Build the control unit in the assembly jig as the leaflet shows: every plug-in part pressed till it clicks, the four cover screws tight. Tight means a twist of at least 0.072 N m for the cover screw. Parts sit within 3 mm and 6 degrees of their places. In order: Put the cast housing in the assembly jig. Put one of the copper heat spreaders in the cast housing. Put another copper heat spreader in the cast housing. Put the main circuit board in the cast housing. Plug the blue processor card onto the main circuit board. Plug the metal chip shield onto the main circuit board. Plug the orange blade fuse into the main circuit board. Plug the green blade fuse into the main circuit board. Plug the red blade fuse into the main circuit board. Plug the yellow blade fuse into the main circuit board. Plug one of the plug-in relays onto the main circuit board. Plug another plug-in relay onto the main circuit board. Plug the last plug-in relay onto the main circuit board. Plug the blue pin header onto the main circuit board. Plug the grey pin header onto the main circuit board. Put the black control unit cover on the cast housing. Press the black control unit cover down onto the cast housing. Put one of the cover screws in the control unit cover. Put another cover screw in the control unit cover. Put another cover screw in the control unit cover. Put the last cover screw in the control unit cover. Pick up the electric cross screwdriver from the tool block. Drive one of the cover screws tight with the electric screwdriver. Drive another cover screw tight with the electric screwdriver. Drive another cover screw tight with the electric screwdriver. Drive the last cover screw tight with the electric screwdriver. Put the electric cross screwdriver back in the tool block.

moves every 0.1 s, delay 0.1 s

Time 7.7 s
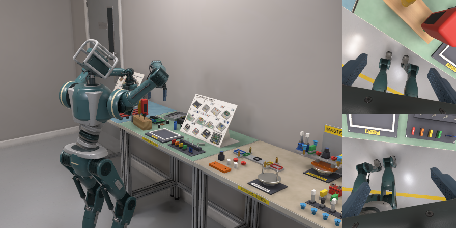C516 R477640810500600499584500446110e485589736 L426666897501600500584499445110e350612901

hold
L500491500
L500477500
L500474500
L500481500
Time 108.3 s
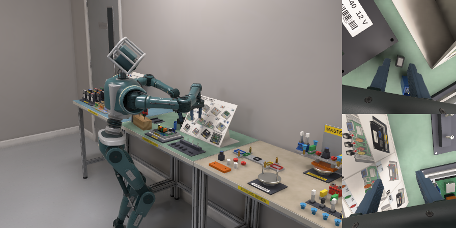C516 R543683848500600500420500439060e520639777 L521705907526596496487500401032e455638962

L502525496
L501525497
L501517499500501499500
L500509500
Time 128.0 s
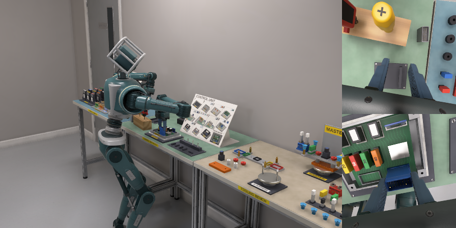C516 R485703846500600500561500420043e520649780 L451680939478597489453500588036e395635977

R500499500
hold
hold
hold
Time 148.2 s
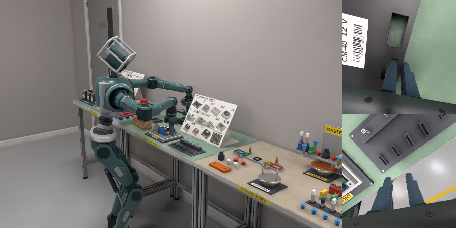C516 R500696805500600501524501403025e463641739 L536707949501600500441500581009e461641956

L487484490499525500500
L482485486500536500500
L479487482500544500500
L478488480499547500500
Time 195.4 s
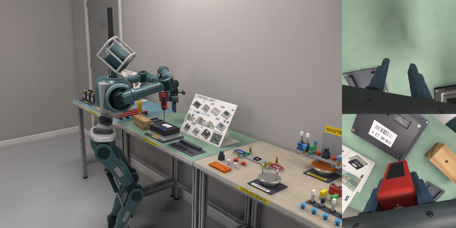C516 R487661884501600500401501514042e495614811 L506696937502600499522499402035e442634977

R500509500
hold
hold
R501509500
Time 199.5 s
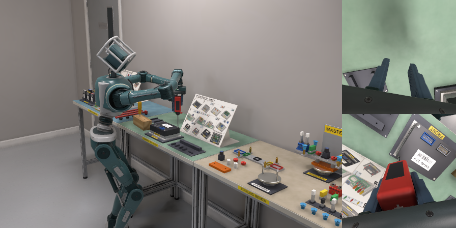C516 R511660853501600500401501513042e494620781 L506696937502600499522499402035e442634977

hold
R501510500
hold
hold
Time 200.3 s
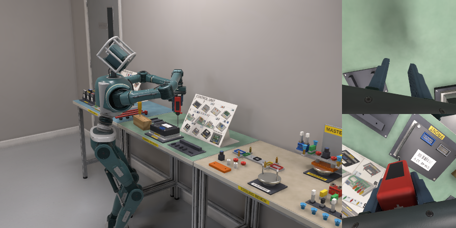C516 R511660853501600500401501513042e494620781 L506696937502600499522499402035e442634977

R501509499
hold
R500510500
hold
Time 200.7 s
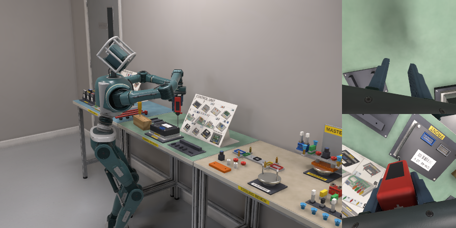C516 R511661853500600500401500513042e494620781 L506696937502600499522499402035e442634977

hold
hold
hold
hold
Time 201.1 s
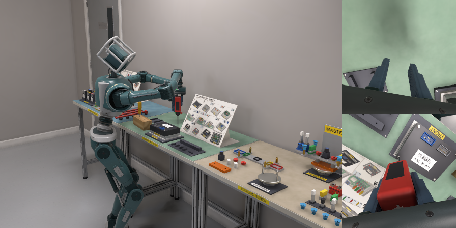C516 R511661853501600500401501513042e494620781 L506696937502600499522499402035e442634977

hold
R501510500
hold
hold
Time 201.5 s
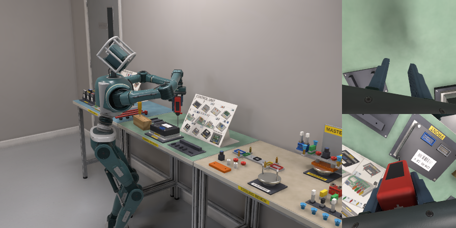C516 R511661853500600500401500513042e494621781 L506696937502600499522499402035e442634977

hold
hold
hold
hold
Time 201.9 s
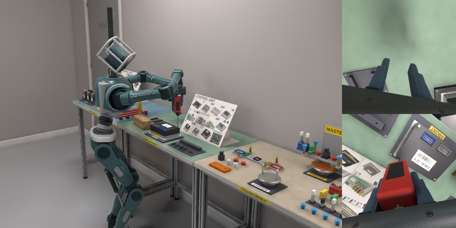C516 R511661853501600500401501512042e494621781 L506696937502600499522499402035e442634977

R500509499
hold
hold
R501510500
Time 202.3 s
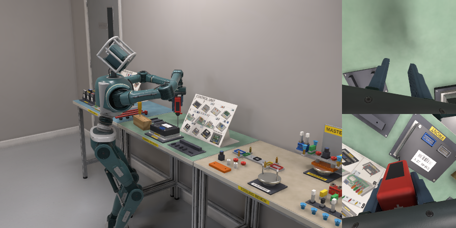C516 R511661853501600500401501510042e494621781 L507696937502600499522499402035e442634977

hold
hold
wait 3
R501507499500500501500
R500503499500498501500
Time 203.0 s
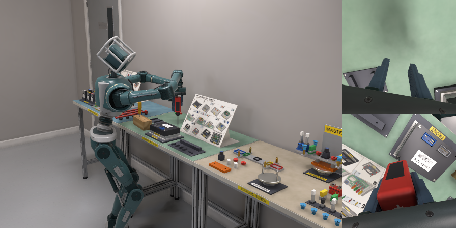C516 R511661853500600500401500510042e494621781 L506696937502600499522499402035e442634977

R500494500500498501500
R499486499
R494484495
R486489490500501499500
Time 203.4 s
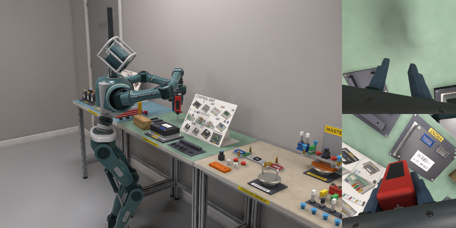C516 R510657852500600500400500509042e493619781 L507696937501600499522499402035e442634977

R473495480500502500500
R462498472500502500500
R458499469500502500500
R461499472500503501500
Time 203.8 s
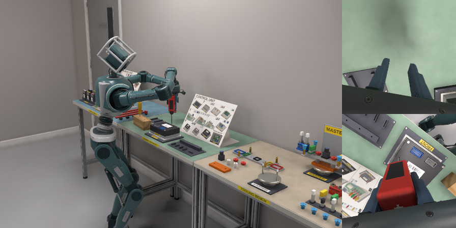C516 R496656841501600500401501512042e488619768 L507696937501600499522499402035e442634977

R474503481
R488505491
R496504498
R499501500
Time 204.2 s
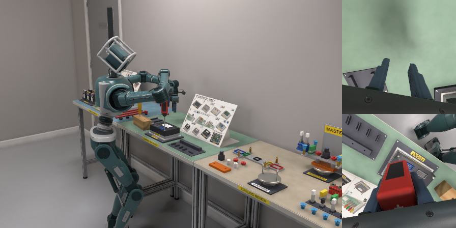C516 R489658835500600500401500513042e485621763 L507696937501600499522499402035e442634977

hold
hold
R501501500
R503503500
R503507500
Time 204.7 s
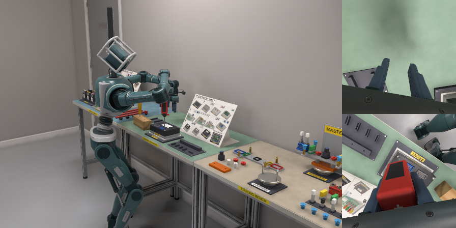C516 R489659835499600500401499513042e485621763 L507696937501600499522499402035e442634977

R501510500
R500510500
R500510500
hold
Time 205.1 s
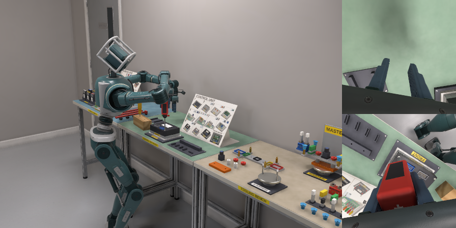C516 R489660836500600500401500514042e486622762 L506696937502600499522498402035e442634977

R501509500
hold
hold
R501508499
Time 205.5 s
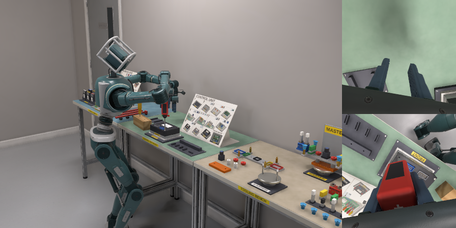C516 R489660836499600500401499513042e486622763 L506696937502600499522499402035e442634977

hold
hold
R500508500
hold
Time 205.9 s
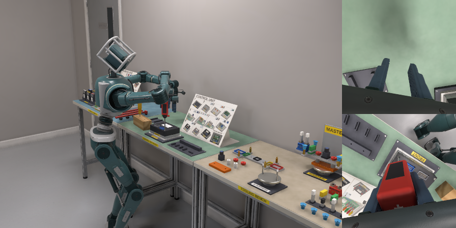C516 R489661836499600500401499514042e486622762 L506696937502600499522499402035e442634977

hold
R501508500
hold
R501508500
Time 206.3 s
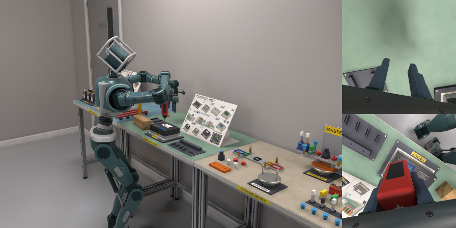C516 R489661836499600500401499513042e486622763 L506696937502600499522499402035e442634977

hold
R500509499
hold
hold
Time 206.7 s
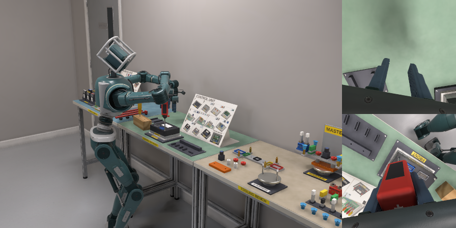C516 R489661836499600500401499513042e486623762 L506696937502600499522499402035e442634977

R501508500
hold
hold
hold
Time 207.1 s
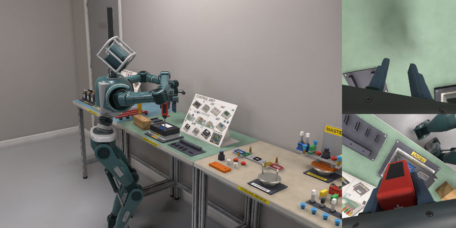C516 R489661836499600500401499513042e486623762 L506696937502600499522499402035e442634977

R501508499
hold
R500508500
R500508500499500499500
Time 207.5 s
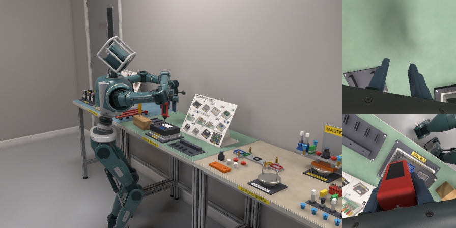C516 R489662836499600500401499513042e486623762 L507696937502600499522499402035e442634977

hold
hold
hold
R501509499
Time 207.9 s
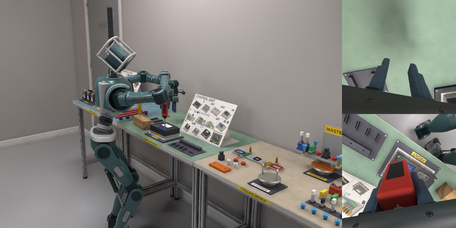C516 R489662836500600500401500512042e486623763 L506696937502600499522499402035e442634977

hold
hold
R501508499
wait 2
R501505499500500500500
R501501499500498500500
